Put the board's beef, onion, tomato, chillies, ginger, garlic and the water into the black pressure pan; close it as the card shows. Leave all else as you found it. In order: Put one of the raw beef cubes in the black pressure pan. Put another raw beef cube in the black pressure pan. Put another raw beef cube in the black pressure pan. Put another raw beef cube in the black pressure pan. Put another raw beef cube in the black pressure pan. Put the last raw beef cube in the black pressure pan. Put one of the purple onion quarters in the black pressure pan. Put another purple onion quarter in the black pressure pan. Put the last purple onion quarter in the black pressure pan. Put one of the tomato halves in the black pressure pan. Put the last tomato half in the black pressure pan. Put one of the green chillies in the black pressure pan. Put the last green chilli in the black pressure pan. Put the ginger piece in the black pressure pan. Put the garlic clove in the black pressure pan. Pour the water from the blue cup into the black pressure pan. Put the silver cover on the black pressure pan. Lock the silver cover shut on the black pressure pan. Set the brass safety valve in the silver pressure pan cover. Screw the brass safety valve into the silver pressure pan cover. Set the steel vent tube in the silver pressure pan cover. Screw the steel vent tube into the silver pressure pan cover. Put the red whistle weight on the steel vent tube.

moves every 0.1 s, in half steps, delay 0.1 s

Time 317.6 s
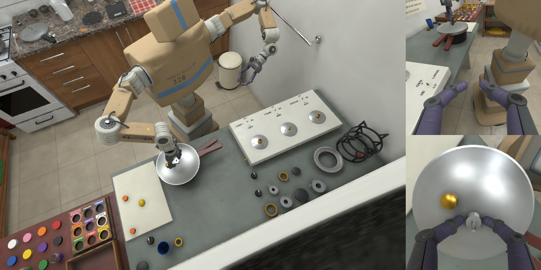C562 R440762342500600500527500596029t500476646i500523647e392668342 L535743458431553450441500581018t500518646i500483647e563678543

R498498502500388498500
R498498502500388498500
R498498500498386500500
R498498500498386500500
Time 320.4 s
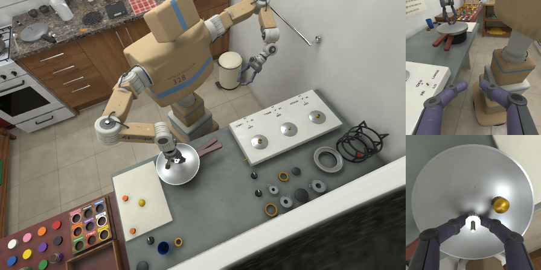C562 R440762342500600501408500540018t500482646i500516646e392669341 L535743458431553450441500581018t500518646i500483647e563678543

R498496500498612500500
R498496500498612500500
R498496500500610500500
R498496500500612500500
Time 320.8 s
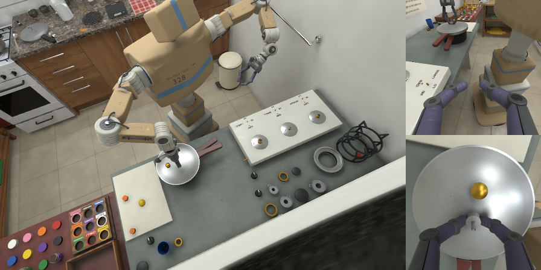C562 R440762342500600500468500595018t500482645i500517646e392670341 L535743458431553450441500581018t500518646i500483647e563678543

R498496500500612500500
R498496500500610500500e498502498
R498496500500610500500
R498496500500612500500e506490502
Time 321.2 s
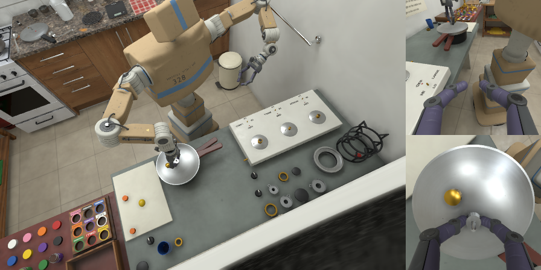C562 R440762342500600500549500587018t500482645i500517646e391672341 L535743458431553450441500581018t500518646i500483647e563678543

R498496500500612500500
R498496500500610500500
R496496500500614500500e502500500
R496496500500612500500
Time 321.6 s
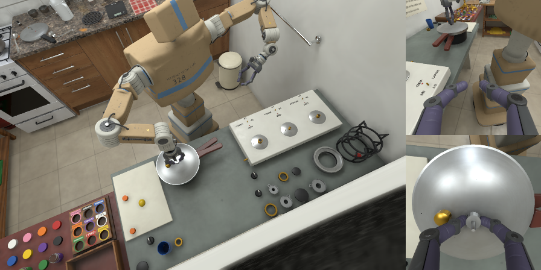C562 R440762342500600500597500523018t500482646i500517646e391671341 L535743458431553450441500581018t500518646i500483647e563678543

R498496500500612500500e502496500
R496496500500612500500e506492502
R496496500500610500500
R496496500500602500500t500509497i500486495
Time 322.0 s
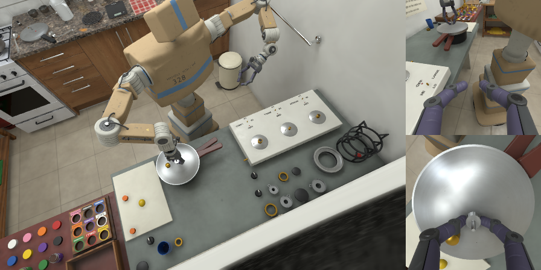C562 R440762342500600500582500443018t500482646i500517646e391671341 L535743458431553450441500581018t500518646i500483647e563678543

R496496500500566500500t500503499i500495499
Rt500499500i500501500
R498498500500504500500t500497500i500503500
Rt500496500i500504500
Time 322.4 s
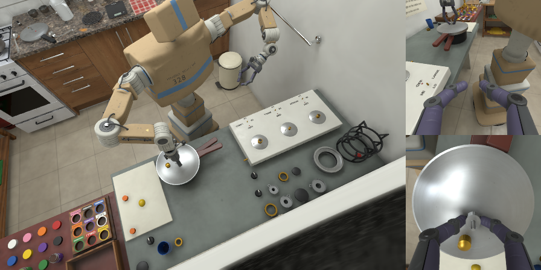C562 R440762342500600500562500422022t500480646i500519647e391672341 L535743458431553450441500581018t500518646i500483647e563678543

R498498502
hold
Ri500502500
hold
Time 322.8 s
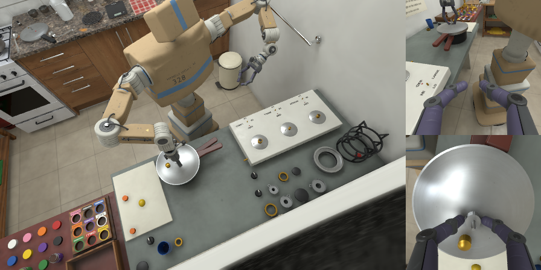C562 R440762342500600500562500422028t500477646i500521647e391672341 L535743458431553450441500581018t500518646i500483647e563678543

Rt500501500
hold
hold
R498498500500454500500
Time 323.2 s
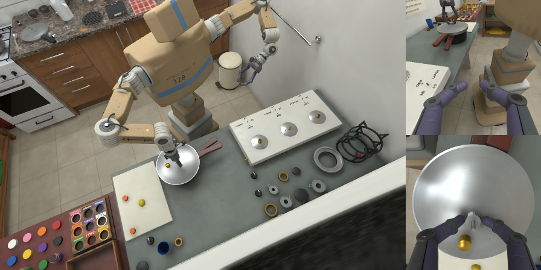C562 R440762342500600500563500422028t500478646i500522647e391672341 L535743458431553450441500581018t500518646i500483647e563678543

R498498500500408500500e508488502
R498498502500390500500
R496498502500388500500
R498498502500388500500t500499500
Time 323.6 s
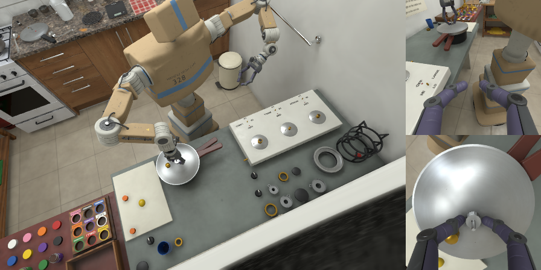C562 R440762342500600500599500486027t500478646i500522646e392670341 L535743458431553450441500581018t500518646i500483647e563678543

R498498500500390500500e504490500
R498498500500388500500
R498498500500390500500
R498498502500390498500i500501500e502492502
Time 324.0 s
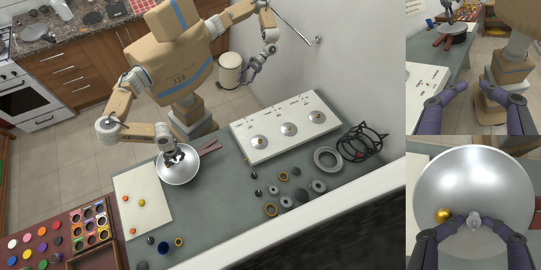C562 R440762342500600500578500563028t500477646i500522646e392669341 L535743458431553450441500581018t500518646i500483647e563678543

R498498502500386498500
R498498500498388500500
R498498500498388500500e508488502
R498498502500390500500e504496500
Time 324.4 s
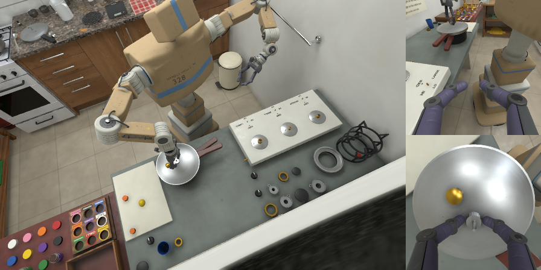C562 R440762342500600500504500600029t500477646i500523646e393666342 L535743458431553450441500581018t500518646i500483647e563678543

R498498502500388500500
R498498502500390500500
R498498500500388500500t500499500
R498498500500388500500
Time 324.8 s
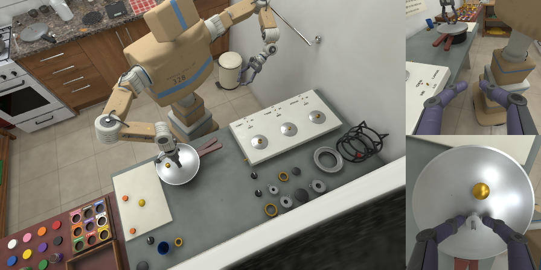C562 R440762342500600500429500571029t500477646i500523646e393666342 L535743458431553450441500581018t500518646i500483647e563678543

R498498502500388500500e500506498
R496498502500390500500
R496498500500390500500
R498498500500388500500
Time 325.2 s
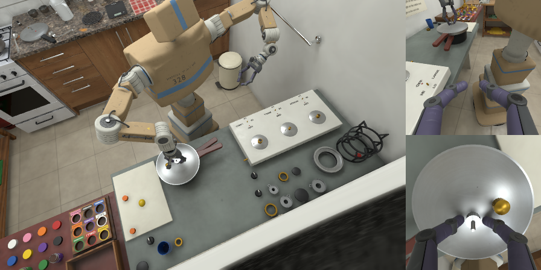C562 R440762342500600500400500494030t500476646i500523646e393667342 L535743458431553450441500581018t500518646i500483647e563678543

R498498502500398498500
R498498502500436498500
R498498500500474500500
hold
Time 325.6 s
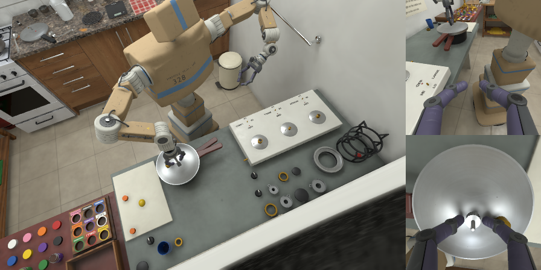C562 R440762342500600500415500447030t500476646i500523646e393666342 L535743458431553450441500581018t500518646i500483647e563678543

Rt500505500i500496500
hold
Rt500505500i500495500
Rt500499500i500495500
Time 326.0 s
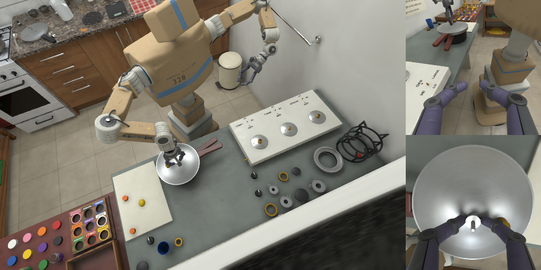C562 R440762342500600500415500447023t500480646i500519646e393666342 L535743458431553450441500581018t500518646i500483647e563678543

Rt500499500i500499500
Rt500513495i500484493
Rt500526488i500468483
Rt500533482i500458473
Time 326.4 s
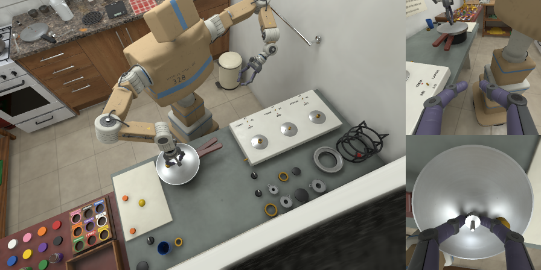C562 R440762342500600500415500447018t500482645i500517646e393666342 L535743458431553450441500581018t500518646i500483647e563678543

R498496502500508500500
R496496502500546500500
R496496500500588500500
R496494500500606500500
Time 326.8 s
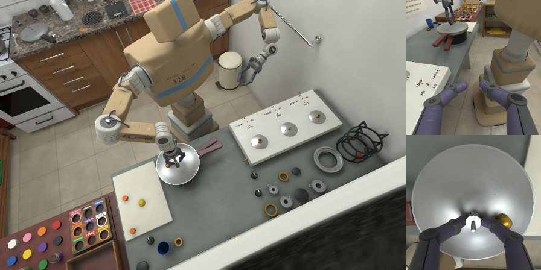C562 R440762342500600500403500477017t500483645i500516645e393667342 L535743458431553450441500581018t500518646i500483647e563678543

R496494500500612500500t500530484
R498496500500614500500
R498496502498614500500
R498494502498612500500e504502500
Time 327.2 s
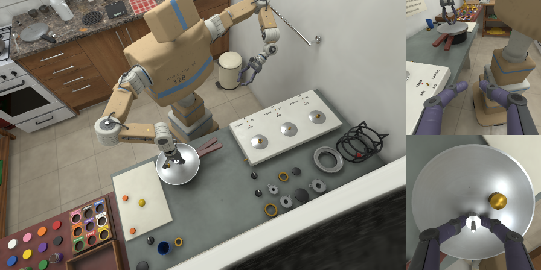C562 R440762342500600500418500557017t500483645i500516645e391670341 L535743458431553450441500581018t500518646i500483647e563678543

R498494500500612500500
R498494500502612500500
R498494500500612500500
R498494502500612500500e506502500
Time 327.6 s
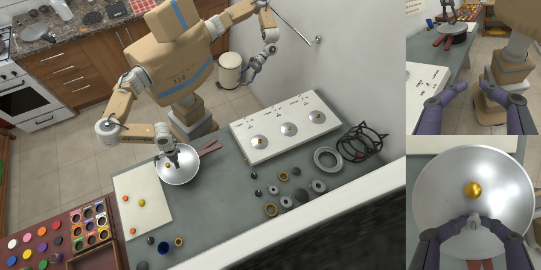C562 R440762342500600500487500599017t500483645i500517646e391672341 L535743458431553450441500581018t500518646i500483647e563678543

R498496502500612500500
R498494500500612500500e508490502
R498494500500612500500
R498494500500612500500
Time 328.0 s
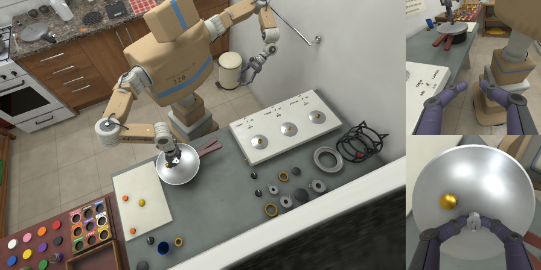C562 R440762342500600500565500576017t500483645i500517646e392671341 L535743458431553450441500581018t500518646i500483647e563678543

R498494500500610500500e502500500
R498494500500612500500
R498494500500612500500e502494500
R498494500500612500500
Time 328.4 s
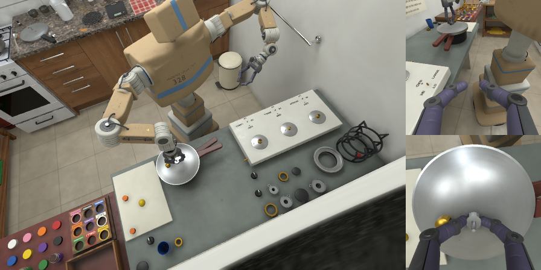C562 R440762343500600500600500504017t500483645i500517646e391671341 L535743458431553450441500581018t500518646i500483647e563678543

R498494500500610500500e502498500
R498494500500610500500
R498494500500606500500t500523489i500466482
R496496500500566500500t500508497i500487496
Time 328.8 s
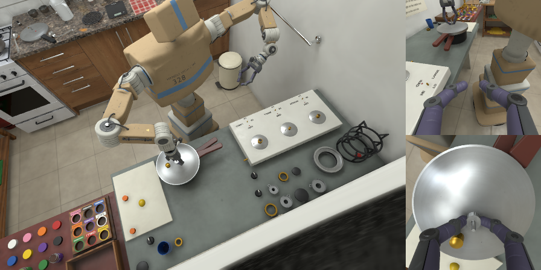C562 R440762343500600500572500431017t500483645i500517646e391672341 L535743458431553450441500581018t500518646i500483647e563678543

R496496500500526500500t500499500i500501500
R496496500t500497500i500503500
Ri500503499
hold
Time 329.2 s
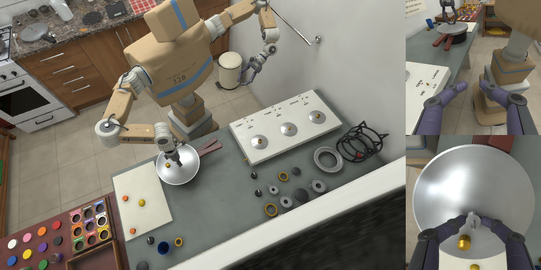C562 R440762342500600500564500423024t500479646i500520646e391673341 L535743458431553450441500581018t500518646i500483647e563678543

Ri500501500
hold
R498498502500492500500t500499500i500501501
R498498502500458500500t500498500i500501500e508488502
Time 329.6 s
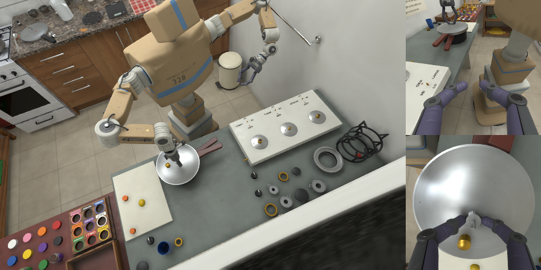C562 R440762342500600500566500425025t500479645i500521646e391672341 L535743458431553450441500581018t500518646i500483647e563678543

R498498500500428500500i500501500
R500496500500444498500i500501500
R498498502500480500500t500499501
hold
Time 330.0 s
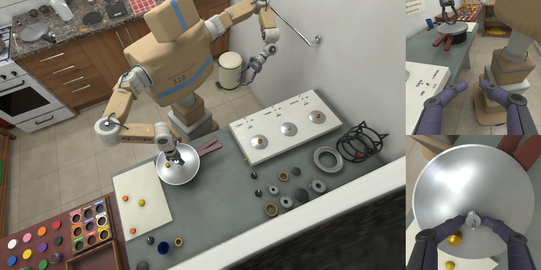C562 R440762342500600500588500452028t500477646i500522646e391671341 L535743458431553450441500581018t500518646i500483647e563678543

R498498502500500500500t500504500i500496500
Rt500505500
Rt500505500
Rt500502500i500499500
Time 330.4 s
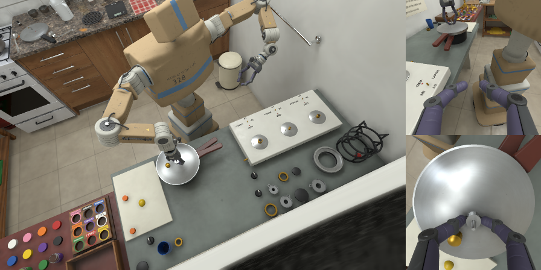C562 R440762342500600500588500453023t500481646i500520646e391671341 L535743458431553450441500581018t500518646i500483647e563678543

Rt500511496i500484494
R498498500t500523489i500467484
R498498500500506500500t500531482i500457472
R498496500498542500500i500458473
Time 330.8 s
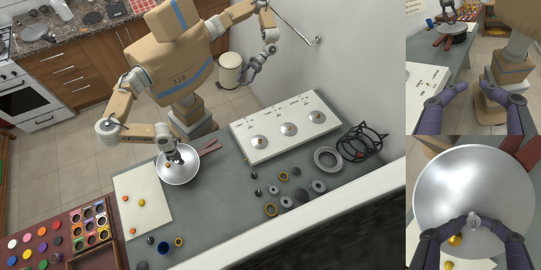C562 R440762342500600501587501451017t500483645i500517646e392671341 L535743458431553450441500581018t500518646i500483647e563678543

R498496502498574500500t500530483i500458473
R500494502500558498500
hold
hold
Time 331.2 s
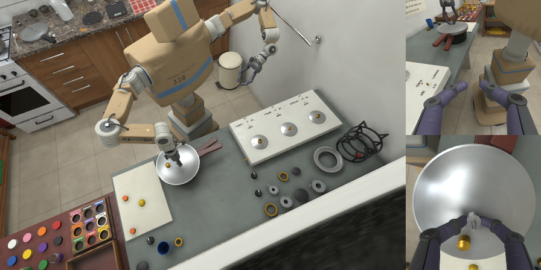C562 R440762343500600500565500424017t500484645i500517645e391672341 L535743458431553450441500581018t500518646i500483647e563678543

hold
hold
hold
R498496500500504500500
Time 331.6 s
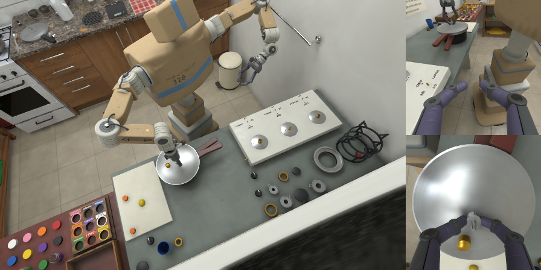C562 R440762343500600500565500424017t500483645i500517645e391672341 L535743458431553450441500581018t500518646i500483647e563678543

hold
Rt500516493i500476489
Rt500499500i500499500
Rt500498500i500502500
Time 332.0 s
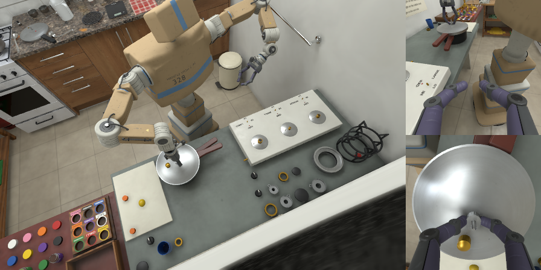C562 R440762342500600500565500424019t500482645i500517646e391672341 L535743458431553450441500581018t500518646i500483647e563678543

Rt500497500i500504500
Rt500494500i500506500
Rt500493500i500507500
Ri500505501
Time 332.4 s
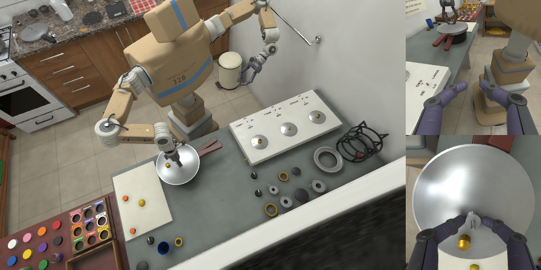C562 R440762342500600500564500423031t500476646i500523646e391672341 L535743458431553450441500581018t500518646i500483647e563678543

hold
R498492502
R498482502
R498468500e500478504
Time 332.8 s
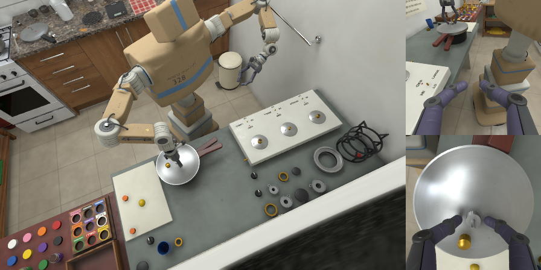C562 R440760342500600500564500423036t500473646i500526647e391671341 L535743458431553450441500581018t500518646i500483647e563678543

R496454500e500462508
R498452502e502458510
R498464502e502470508
R498478502e506480506
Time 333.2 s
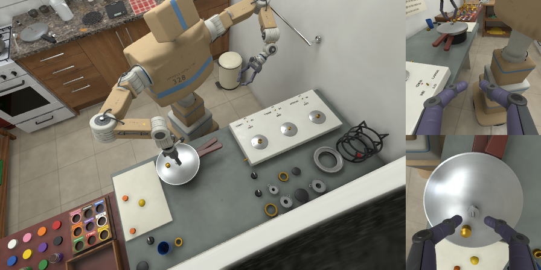C562 R440752342500600500564500423036t500473645i500526647e390664343 L535743458431553450441500581018t500518646i500483647e563678543

R498488500e504492502
hold
hold
hold
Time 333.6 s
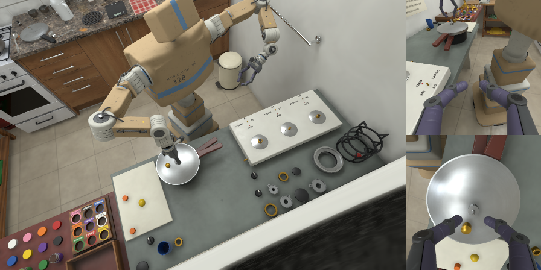C562 R440750342500600500564500423036t500473645i500526647e390663343 L535743458431553450441500581018t500518646i500483647e563678543

R498496502 L498494502
R498486502e500512492 L498484502e502476494
R498468500e498514488 L498468502e504452490
R496454500e500494492 L498452500e504434488
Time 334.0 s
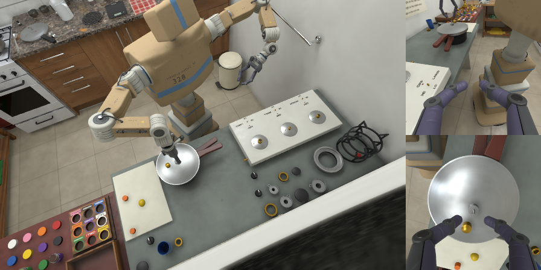C562 R440747342500600500564500423036t500473645i500526647e389664342 L535740458431553450441500581018t500518646i500483647e563674543

R496446502e502470498 L496444500e500436492
R498446502e504460500 L496446502e498448498
R498454502e504458500 L498452504e500452496
R500456502e506456500 L498454502e502448492
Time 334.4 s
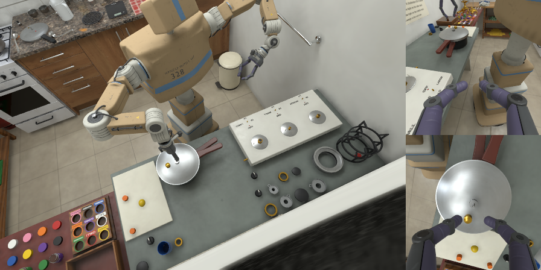C562 R440736342500600500564500423036t500473645i500526647e389657342 L535729458431553450441500581018t500518646i500483647e563662542

R498458500e506458500 L498456500e502446490
R498466500e504464500 L498466502e504452488
Re504478498 Le506468488
R498494502 L498494502
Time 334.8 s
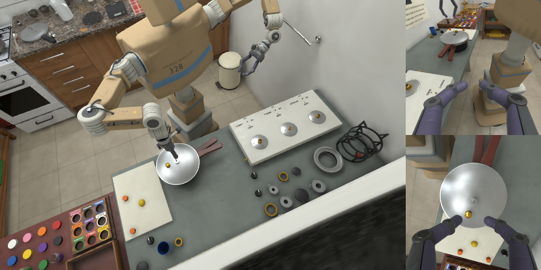C562 R440730342500600500564500423036t500473645i500526647e389649342 L535723458431553450442500581018t500518646i500483647e564652541

hold
hold
hold
hold
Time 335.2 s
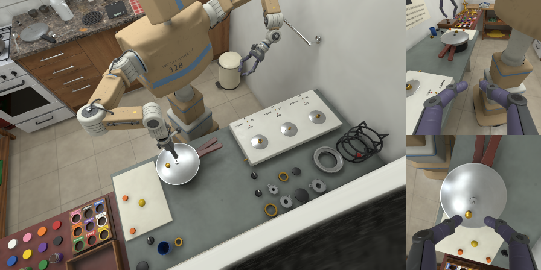C562 R440730342500600500564500423036t500473645i500526647e389649342 L535723458431553450441500581018t500518646i500483647e564652541

hold
R490500494500488500500t500490501i500510500
R478504486500470500500t500488501i500512500e488490504
R462508474500448500500t500490500e476474510
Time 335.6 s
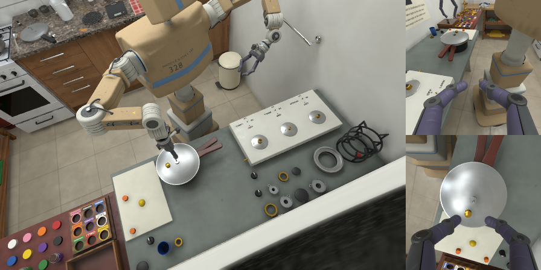C562 R438731341500600500572500430050t500466646i500532647e387648342 L535723458431553450441500581018t500518646i500483647e564652541

R450512462502428500500e468478510
R444514456502416500500e464494508
R440516454502412500500e466504506
R440516454502410500500
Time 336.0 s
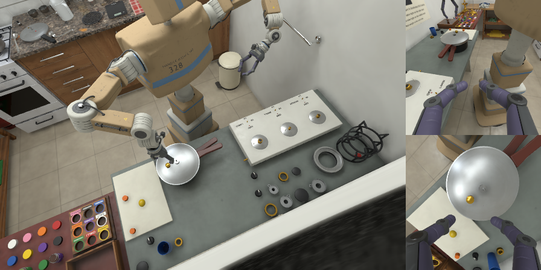C562 R427734332499600502598501482060t500461646i500538647e379646344 L535723458431553450441500581018t500518646i500483647e564652541

R440516452500408500500
R440516454500408500500
R440516454500406500500
R442516456500412502500
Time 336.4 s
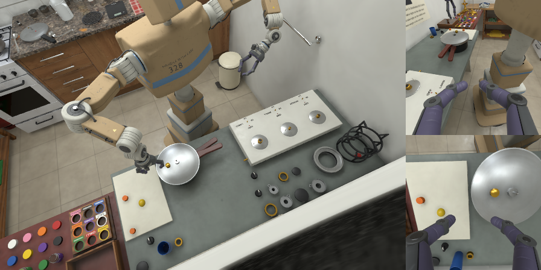C562 R414738321499600503587500548060t500461646i500538647e373649345 L535723458431553450441500581018t500518646i500483647e564652541

R448514460500420502500
R460510470500438500500
R474504482500460500500
R488500494498480502500
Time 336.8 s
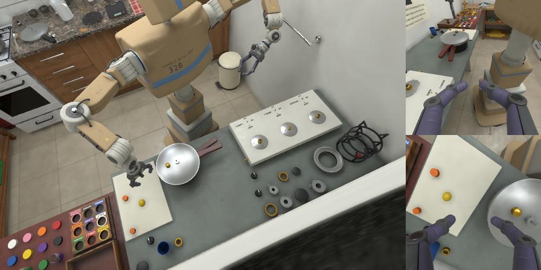C562 R405741314497600503557499582060t500461646i500538647e371651346 L535723458431553450441500581018t500518646i500483647e564652541

R496498500e502508498
hold
R498498502500500500500
L498496502
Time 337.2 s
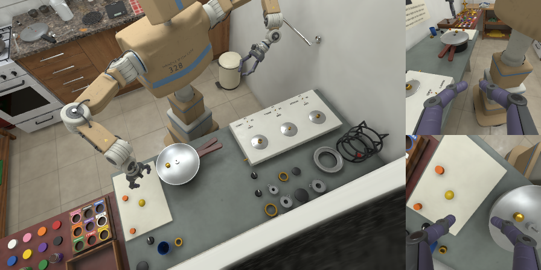C562 R405741314496600502554501584060t500461646i500538647e370652346 L535723458431553450441500581018t500518646i500483647e564652541

hold
hold
hold
R500496504
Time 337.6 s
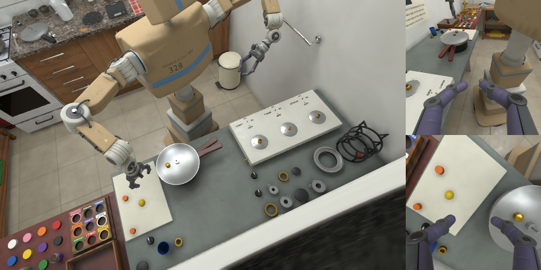C562 R405741314496600502554500584060t500461646i500538647e371652346 L535723458431553450441500581018t500518646i500483647e564652541

R502496506
hold
hold
hold
